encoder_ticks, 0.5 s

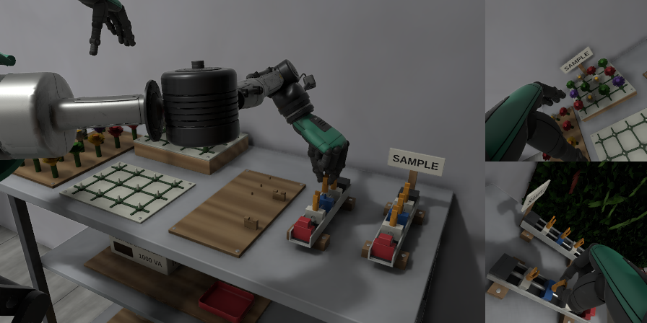R joints 105 66 -107 77 58 -94 108, 519 -559 105, -1 -3 -100, -11 -99 3, 0, tips 15 35 124, 16 54 125, 6 45 62, -11 42 56, -22 42 51. L joints 118 15 -79 92 74 -97 75, 494 -55 335, 0 0 -100, -100 0 0, 96, tips 15 12 123, 21 -106 124, 4 -106 125, -13 -107 122, -28 -104 102. Torso joints 235. Base. Camera -249 -764 514, 80 41 -43, 46 -89 -1
3247,2800,836,2926,2713,980,3278,0,15,35,124,16,54,125,6,45,62,-11,42,56,-22,42,51,3386,2217,1153,3098,2886,941,2900,96,15,12,123,21,-106,124,4,-106,125,-13,-107,122,-28,-104,102,235,0,0,2048

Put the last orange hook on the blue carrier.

3226,2783,834,2908,2709,982,3301,0,17,48,119,18,42,120,6,45,62,-11,43,56,-22,42,51,3386,2217,1153,3098,2886,942,2899,96,15,12,123,21,-106,124,4,-106,125,-13,-107,122,-28,-104,102,235,0,0,2048
